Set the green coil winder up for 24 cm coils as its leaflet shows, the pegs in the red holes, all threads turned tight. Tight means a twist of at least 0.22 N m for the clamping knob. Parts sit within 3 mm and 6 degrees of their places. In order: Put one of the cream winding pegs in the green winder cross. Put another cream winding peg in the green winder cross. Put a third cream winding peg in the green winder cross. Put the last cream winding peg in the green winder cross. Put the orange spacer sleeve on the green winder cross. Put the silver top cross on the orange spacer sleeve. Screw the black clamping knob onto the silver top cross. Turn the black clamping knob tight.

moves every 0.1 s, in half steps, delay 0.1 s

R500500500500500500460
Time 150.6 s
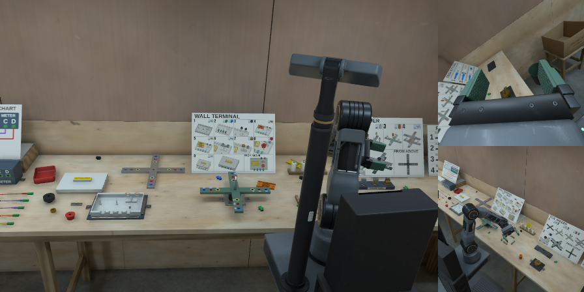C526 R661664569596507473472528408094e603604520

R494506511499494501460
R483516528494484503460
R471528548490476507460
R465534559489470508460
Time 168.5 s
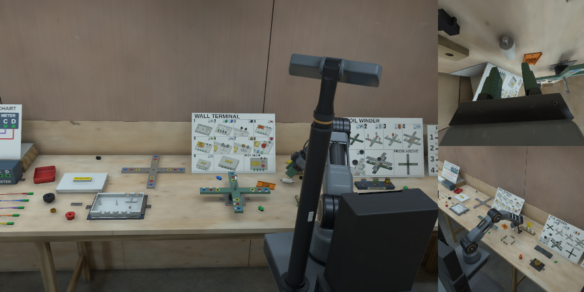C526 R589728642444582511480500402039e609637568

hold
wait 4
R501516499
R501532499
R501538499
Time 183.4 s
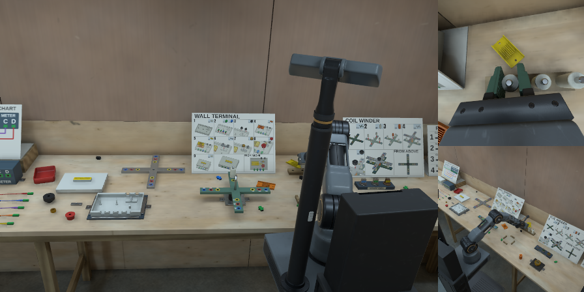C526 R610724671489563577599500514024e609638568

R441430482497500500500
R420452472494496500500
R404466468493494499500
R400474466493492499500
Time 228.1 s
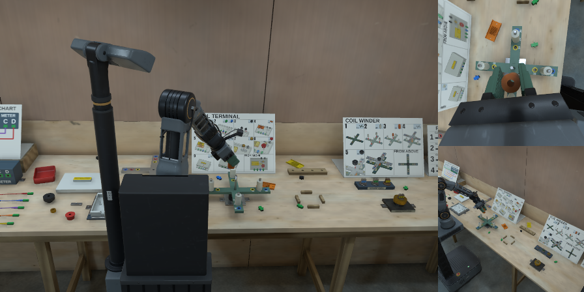C526 R521693602562577519529500404028e469604528

R494534500500496500500
R493536501500496500500
R494528500
R497516500500498500500
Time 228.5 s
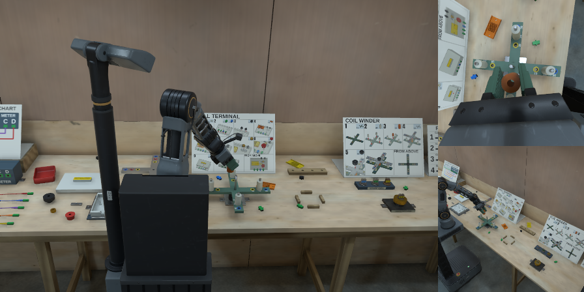C526 R520699602561577520531500405028e471604532

hold
hold
hold
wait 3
R515504507
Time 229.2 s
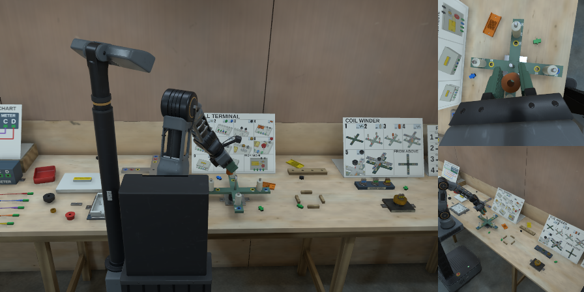C526 R520700602561577521532500405028e471604532

R532510513
R538512516
R531508514
R515508507
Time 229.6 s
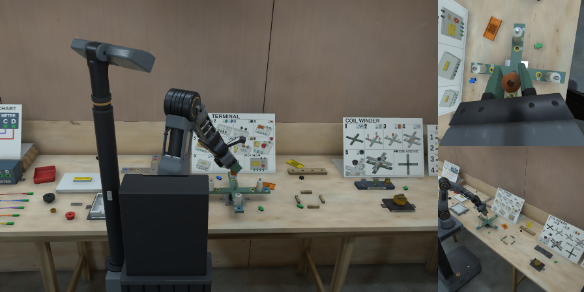C526 R526702605561577520532500405028e474606537

R504512501
R500512500
R500512500
R500514500
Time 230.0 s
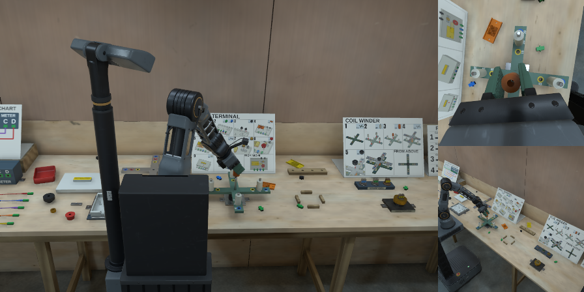C526 R527704606561577521532500405028e475607539

R500514500
R500508500
hold
hold
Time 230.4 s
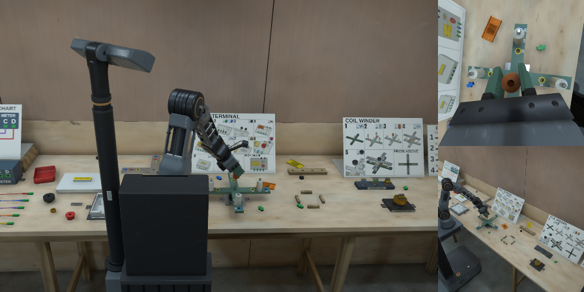C526 R527707606561577521532500405028e475607541

R500528500
R500556500
R501562501
R500554500
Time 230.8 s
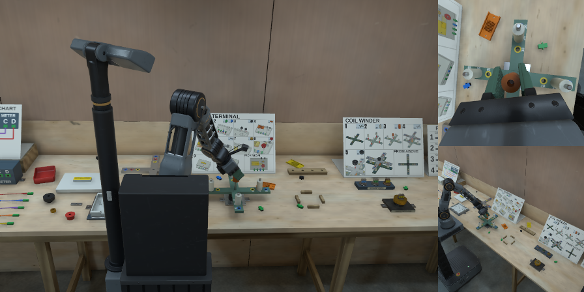C526 R527715606561577520532500405028e478610548

R500542500
R500530500
R500516500
hold
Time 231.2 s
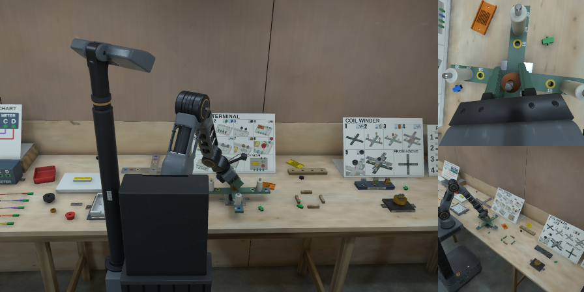C526 R527723606561577521532500405028e480613552

hold
R500502500500500500515
hold
hold
hold
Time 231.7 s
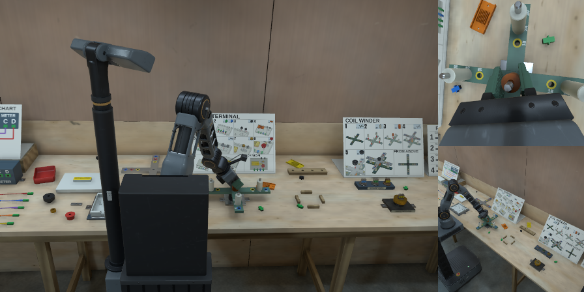C526 R527723606561577521532500405035e480613553

R500500500
hold
R499496499
R492470497
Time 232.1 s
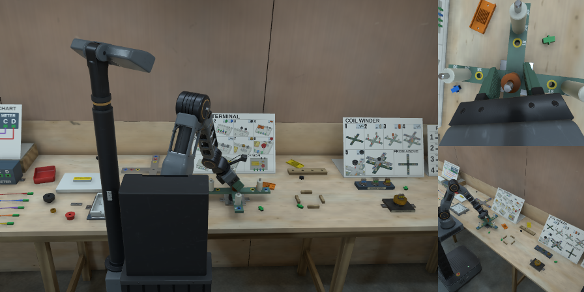C526 R527723606561577521532500405043e480613553

R479442496500498500500
R459428498500486500500
R441430508501472499500
R420460527501464499500
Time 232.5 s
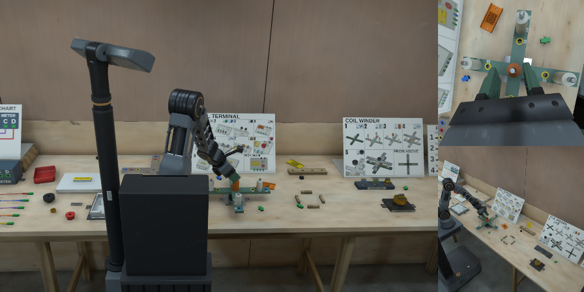C526 R521711605559576525539500408043e475608543

R408494546501462499500
R400514555501462499500
R399516554501462499500
R396516554503462500500
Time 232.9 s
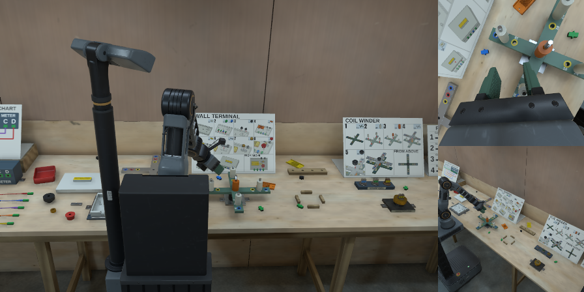C526 R501709615551575542563501422043e469606539

R398518553501462501512
R396518554500462500500
R398520553501462499500
R398522553503462500500
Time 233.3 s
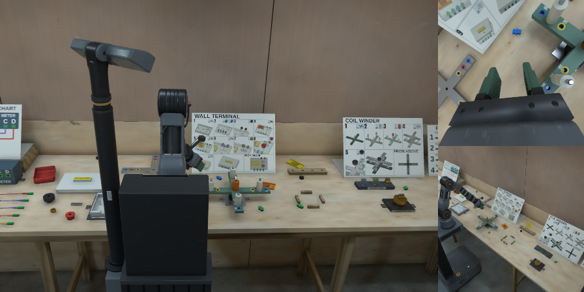C526 R478713626538574555582500442043e464608545

R398524553503462500500
R396524554503462500500
R396526551503462500500
R398528550503462500500
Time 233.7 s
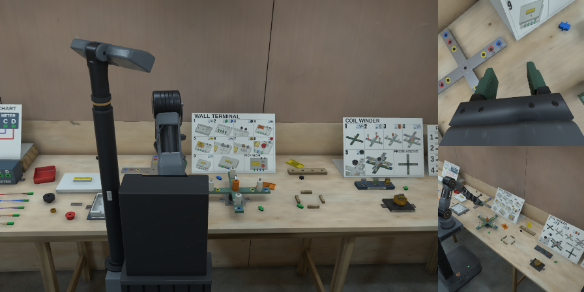C526 R453718638520573565596500470055e456614556

R399530548503462500500
R402528548501462499500
R409526544500464500500
R427520535501474501500
